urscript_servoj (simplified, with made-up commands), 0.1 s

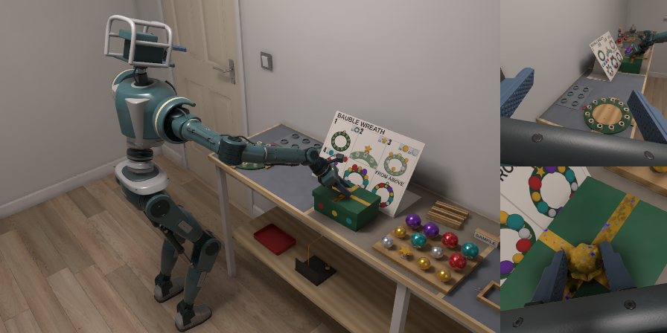R joints 96 88 -116 77 -120 35 50, 466 -706 929, 54 -44 -72, -63 -77 0, 39. L joints 16 45 44 132 -62 80 -30, 324 264 1254, 51 -86 -7, -83 -46 -32, 110. Torso joints 407. Base. Camera -605 -1640 1915, 48 70 -53, 80 -59 -6
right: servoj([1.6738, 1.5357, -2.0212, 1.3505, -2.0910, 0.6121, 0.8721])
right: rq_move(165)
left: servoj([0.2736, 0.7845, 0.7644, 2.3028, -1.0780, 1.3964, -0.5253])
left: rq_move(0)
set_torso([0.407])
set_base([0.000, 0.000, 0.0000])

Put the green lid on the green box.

right: servoj([1.6505, 1.5240, -2.0333, 1.3392, -2.1136, 0.5791, 0.9096])
right: rq_move(177)
set_base([0.000, 0.000, -0.0003])
